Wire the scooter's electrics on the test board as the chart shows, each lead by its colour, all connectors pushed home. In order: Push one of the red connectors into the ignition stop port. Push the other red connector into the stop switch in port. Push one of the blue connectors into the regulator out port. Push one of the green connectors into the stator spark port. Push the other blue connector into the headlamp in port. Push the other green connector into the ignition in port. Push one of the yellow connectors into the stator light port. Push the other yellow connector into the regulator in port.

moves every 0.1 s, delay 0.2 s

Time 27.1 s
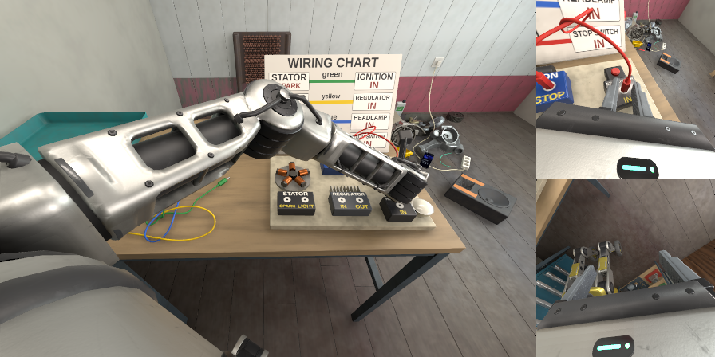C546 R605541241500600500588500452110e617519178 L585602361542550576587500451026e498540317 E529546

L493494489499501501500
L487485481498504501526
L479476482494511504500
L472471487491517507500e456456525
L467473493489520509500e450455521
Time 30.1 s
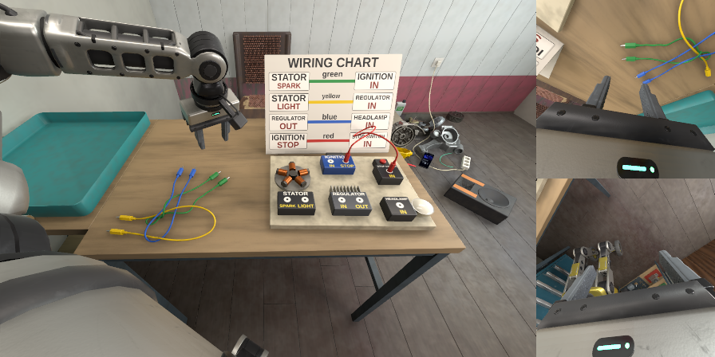C546 R605541241500600500588500452110e617518178 L463584363483595527414500448052e410517319 E529546

L462520509514521505500
L462520509514521504500
L465523508513520502500
L469526507512518501500e477512461
L475525506510515501500e487504473
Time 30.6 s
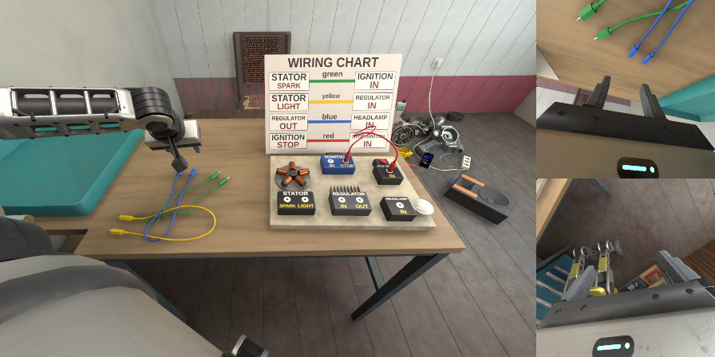C546 R605541241500600500588500452110e617518178 L442595368492583556401499487052e390531301 E529546

L482523504507510500500e493499485
L490516502504506499500e497498494
L496509501
L499503500
hold
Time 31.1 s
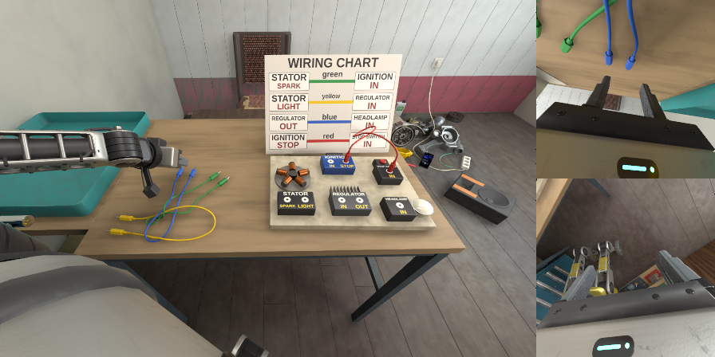C546 R605541241500600500588500452110e617518178 L432606370505574567400499508052e383534288 E529546

hold
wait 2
L500505501500500500473
L499510502500501500500
L499514502
L499516501500501500500
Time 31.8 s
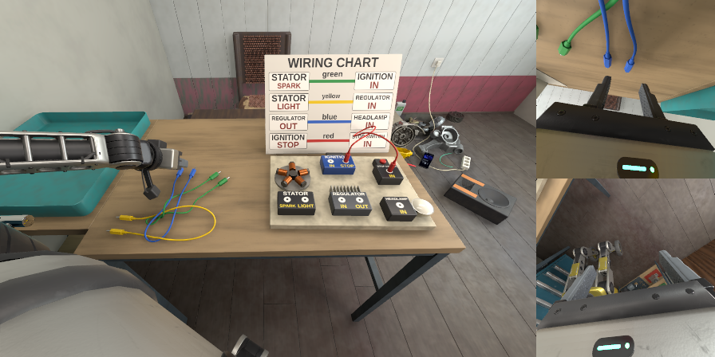C546 R605541241500600500588500452110e617518178 L431608371505574567400500508034e383534289 E529546

L499515501
L500514500500501500500
L500510500
L500507500
L500503500
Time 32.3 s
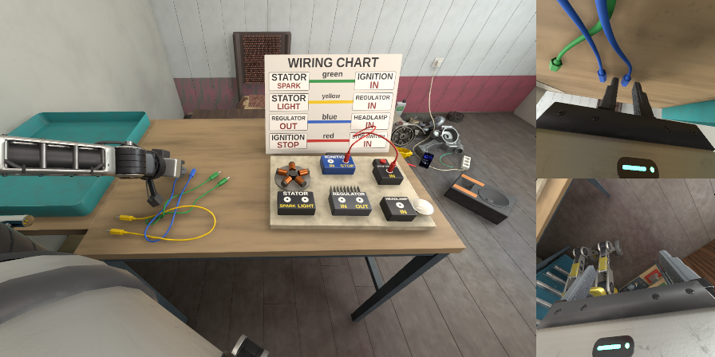C546 R605541241500600500588500452110e617518178 L431616371506574567400499510025e385534293 E529546

hold
hold
L500501500499500500475
hold
hold
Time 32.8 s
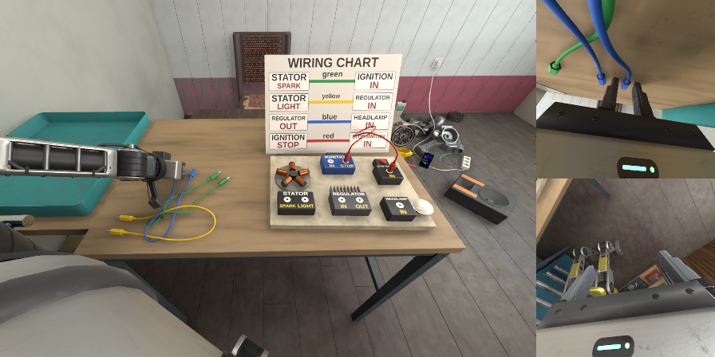C546 R605541241500600500588500452110e617518178 L431617371506574567400500510024e386534294 E529546

hold
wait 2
L504486504501500500500
L511470509
L518455513502500500500
L521446516502500500500
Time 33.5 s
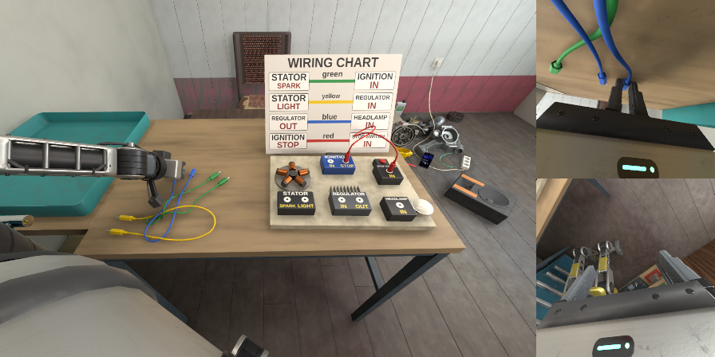C546 R605541241500600500588500452110e617518178 L432615372507574567400500510012e385534293 E529546

L523442517502500500500
L524442517503500500500
L524442518503500500500
L524443518503500499500
L524443519504500499500
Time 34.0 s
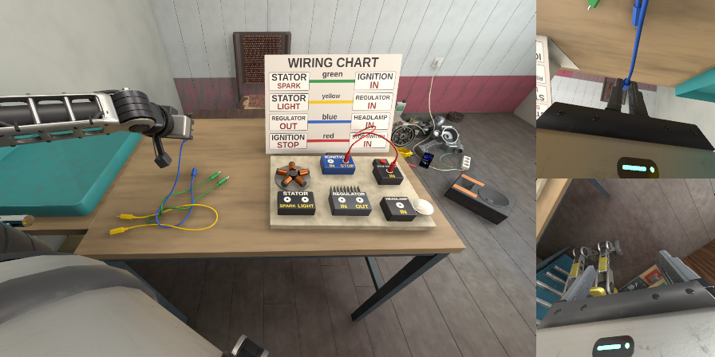C546 R605541241500600500588500452110e617518178 L443586380507571570400499510012e386532295 E529546

L524443519504500500500
L524443518504500500500
L524443518504500500500
L523442518504499499500e524479523
L522441517504499499500
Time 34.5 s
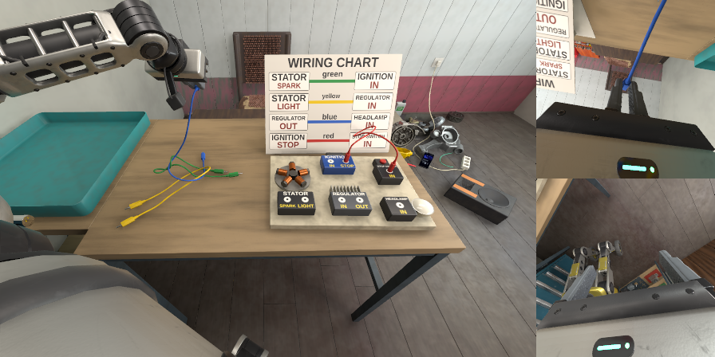C546 R605541241500600500588500452110e617518178 L456555390507567574401500510012e395527307 E529546

L520439514505500500500
L517440512505500500500
L513442510504500500500
L509446507504500500500
L505455504e515480503
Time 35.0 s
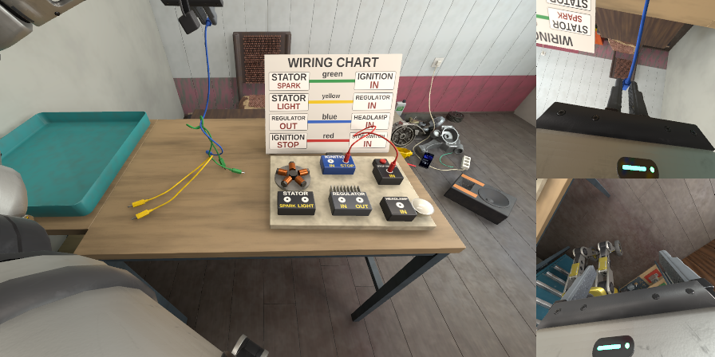C546 R605541241500600500588500452110e617518178 L468522399507561579400500510012e408516318 E529546

L502467502502500499500
L500482501
L500495500501500500500
L500500500
hold
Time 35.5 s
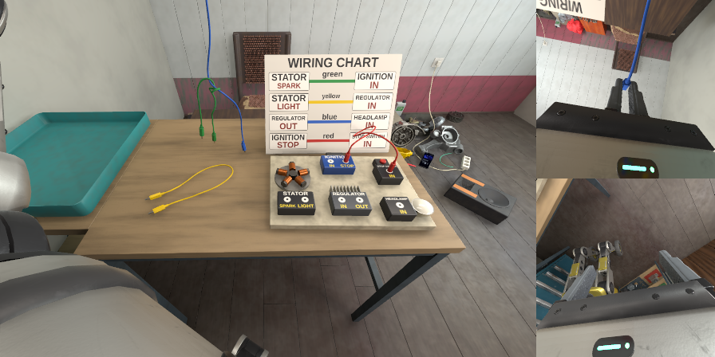C546 R605541241500600500588500452110e617518178 L470501401508558581400500510012e416507320 E529546

hold
hold
hold
hold
hold
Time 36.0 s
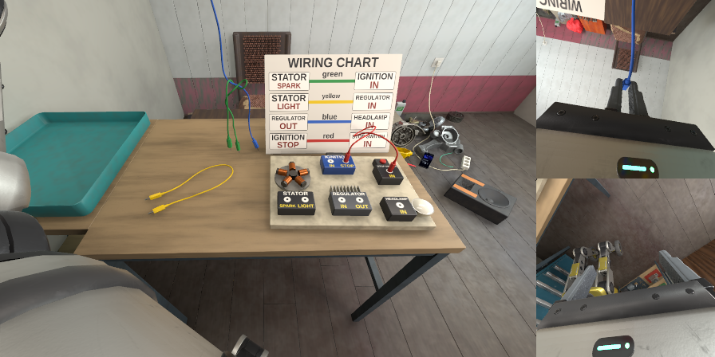C546 R605541241500600500588500452110e617518178 L470501401508557582400500510012e416507320 E529546

hold
hold
hold
hold
hold
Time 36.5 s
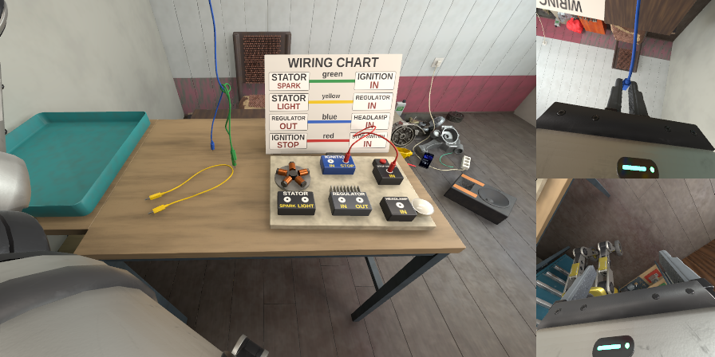C546 R605541241500600500588500452110e617518178 L470501401508557582400500510012e416507320 E529546

hold
hold
hold
hold
hold
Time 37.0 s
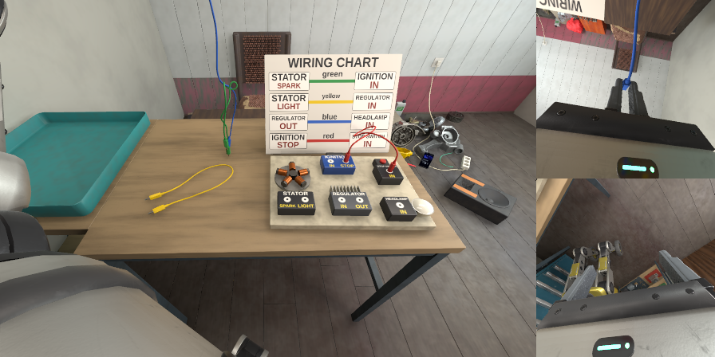C546 R605541241500600500588500452110e617518178 L470501401508557582400500510012e416507320 E529546

hold
hold
hold
hold
hold
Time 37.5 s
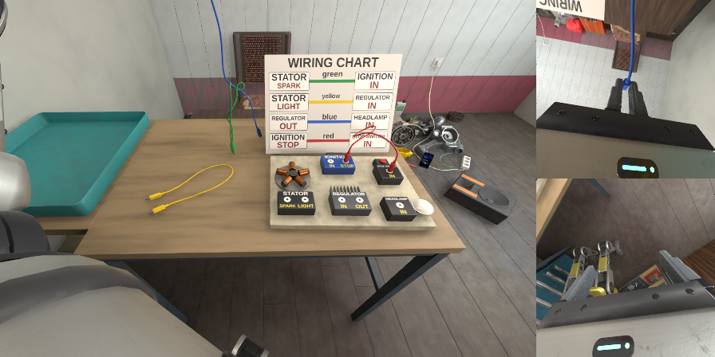C546 R605541241500600500588500452110e617518178 L470501401508557582400500510012e416507320 E529546

hold
hold
hold
hold
hold
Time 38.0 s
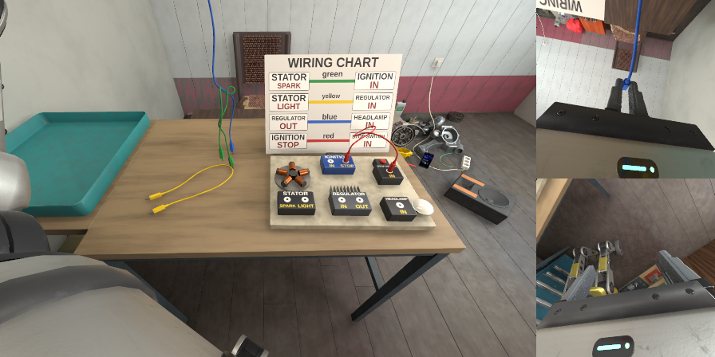C546 R605541241500600500588500452110e617518178 L470501401508557582400500510012e416507320 E529546

hold
hold
hold
hold
hold
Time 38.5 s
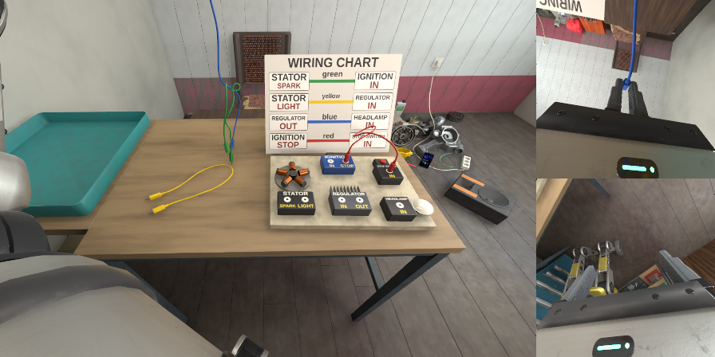C546 R605541241500600500588500452110e617518178 L470501401508557582400500510012e416507320 E529546

hold
hold
hold
hold
hold
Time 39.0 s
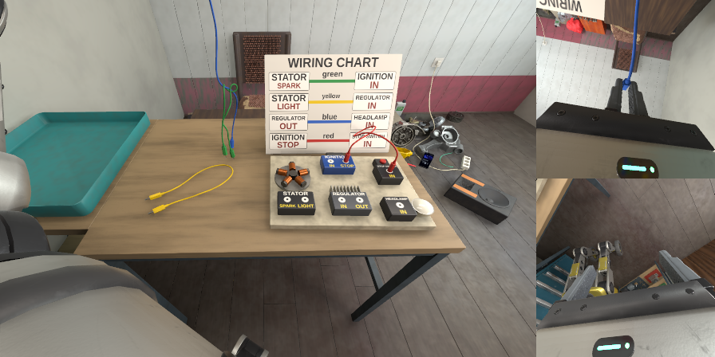C546 R605541241500600500588500452110e617518178 L470501401508557582400500510012e416507320 E529546

hold
hold
hold
hold
hold
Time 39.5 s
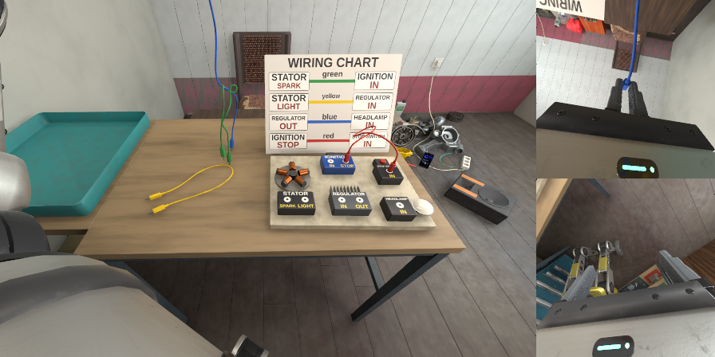C546 R605541241500600500588500452110e617518178 L470501401508557582400500510012e416507320 E529546

hold
hold
hold
hold
hold
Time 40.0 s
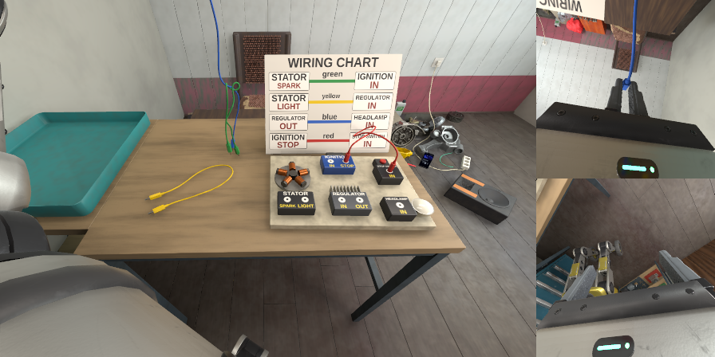C546 R605541241500600500588500452110e617518178 L470501401508557582400500510012e416507320 E529546

hold
hold
hold
hold
hold
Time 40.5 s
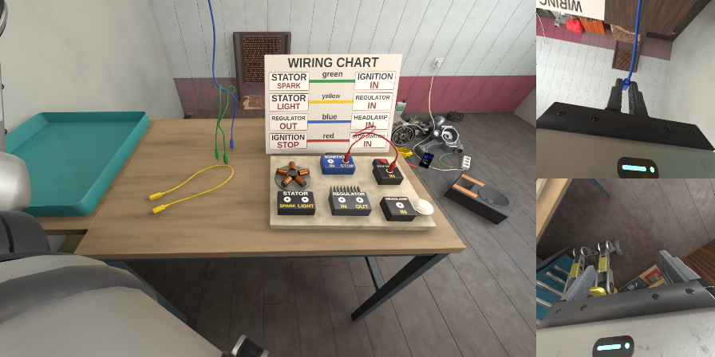C546 R605541241500600500588500452110e617518178 L470501401508557582400500510012e416507320 E529546

hold
hold
hold
hold
hold
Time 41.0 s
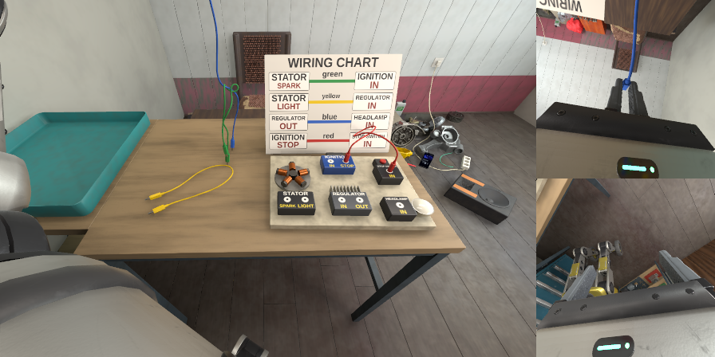C546 R605541241500600500588500452110e617518178 L470501401508557582400500510012e416507320 E529546

hold
hold
hold
hold
hold
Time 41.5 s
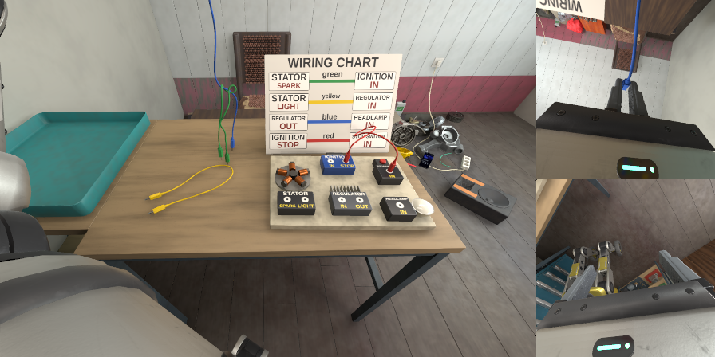C546 R605541241500600500588500452110e617518178 L470501401508557582400500510012e416507320 E529546

hold
hold
hold
hold
hold
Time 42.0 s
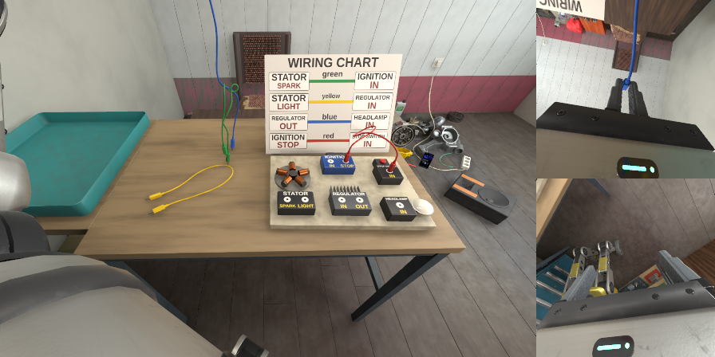C546 R605541241500600500588500452110e617518178 L470501401508557582400500510012e416507320 E529546

hold
hold
hold
hold
hold
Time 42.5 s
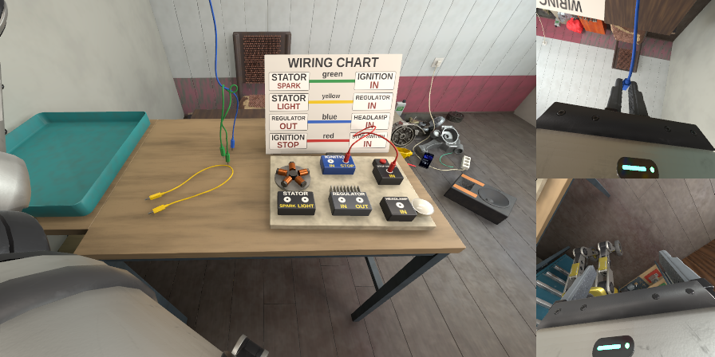C546 R605541241500600500588500452110e617518178 L470501401508557582400500510012e416507320 E529546

hold
L498499491499503500500
L495499481497507500500
L493498472496510501500
L493497466495512501500
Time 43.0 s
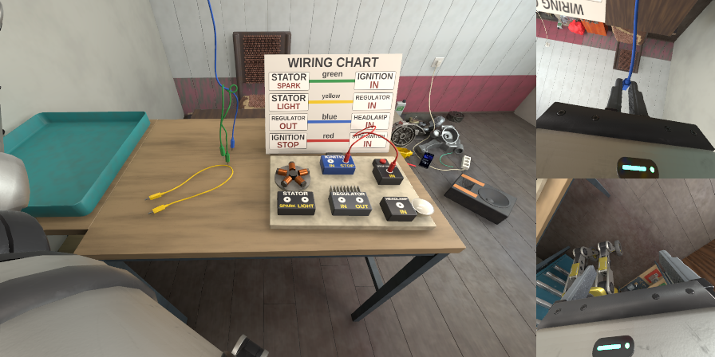C546 R605541241500600500588500452110e617518178 L470501398510558581401500513012e415507320 E529546

L493497464495513501500
L492498464495514502500
L491498463494514502500
L491498463494513502500
L491497463495513502500
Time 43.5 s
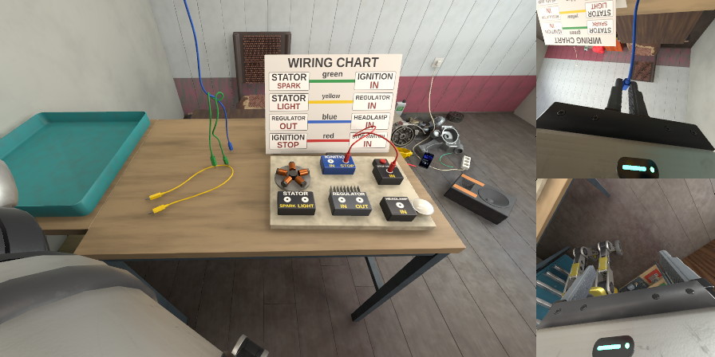C546 R605541241500600500588500452110e617518178 L466500380527565571407499536012e405511314 E529546

L492497463495513502500
L492498463495513503500e489502489
L491498463495513503500
L490497463496513503500
L491500465496513503500
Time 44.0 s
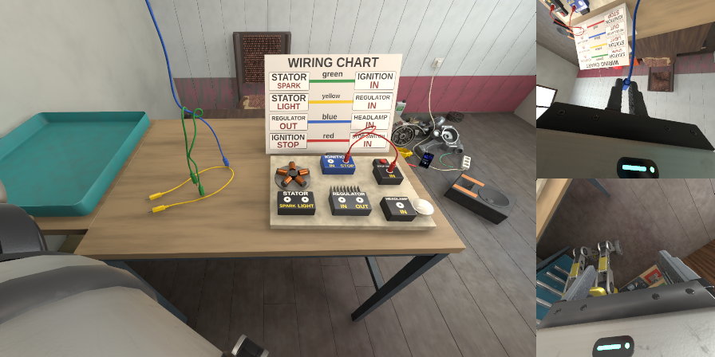C546 R605541241500600500588500452110e617518178 L461498359540572557418500557012e398514308 E529546

L493515473496510503500
L497530482497505502500
L504540491496497503500
L510543497495489504500
L516537499493482506500
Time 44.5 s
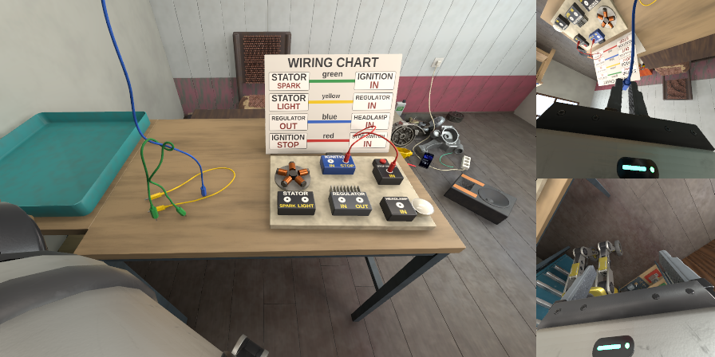C546 R605541241500600500588500452110e617518178 L458506345544577546428500569012e392520303 E529546

L520529498491477506500
L522524497489475506500
L522524496489475505500e524478521
L522524495489476504500
L522524495489476502500
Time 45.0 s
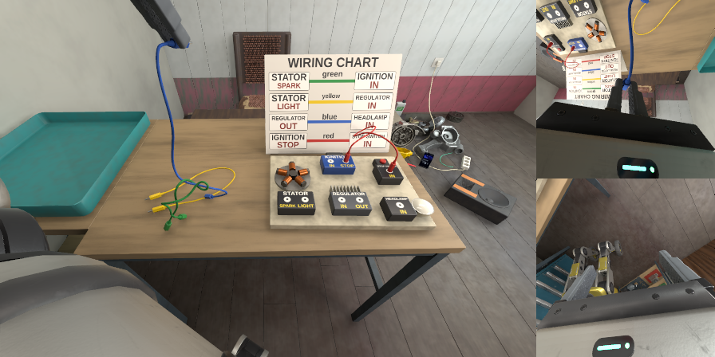C546 R605541241500600500588500452110e617518178 L468524343518588544407500537012e397517308 E529546

L523524495488475501500
L524524495488475500500
L525524494488476499500
L525524494488476498500e525495513
L525523494488475497500e523497511
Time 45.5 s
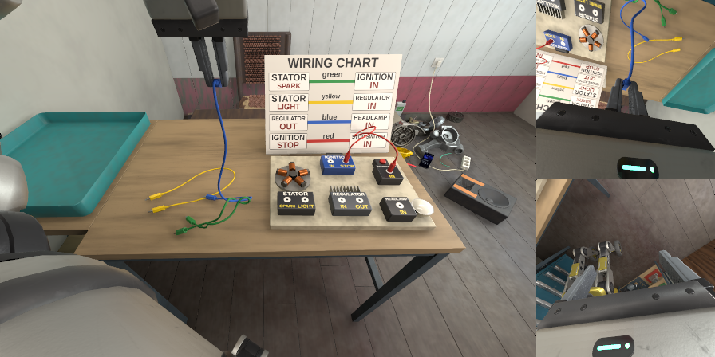C546 R605541241500600500588500452110e617519178 L480538340498596527400500492012e412509319 E529546

L525523494489475496500e520501510
L526523494489476495500e518503509
L527523495490476493500
L528523495491476492500
L528522495491476492500
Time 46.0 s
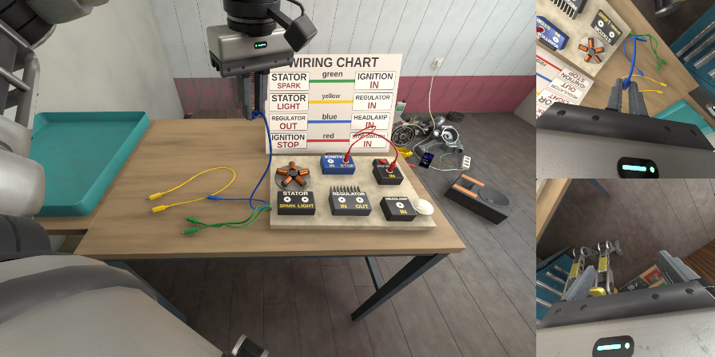C546 R605541241500600500588500452110e617518178 L494551337497600504415499448012e425508325 E529546

L528522496492475491500
L528522496493475490500
L529522496493476490500
L529522497494476489500
L529522499496476488500e501509502
